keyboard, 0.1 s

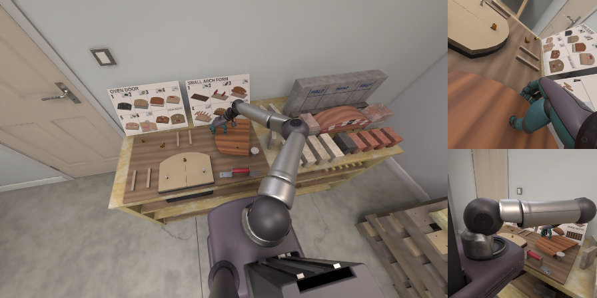R -31 759 641, 1 100 0, -100 1 0, 50, tips 19 14 125, 20 80 126, 4 78 125, -12 75 121, -28 75 109. Base. Camera 1585, 0 83 56, 100 0 0

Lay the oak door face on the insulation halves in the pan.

> r2 z13 thumb -2 -2 0 ring 0 2 0 little 0 4 0
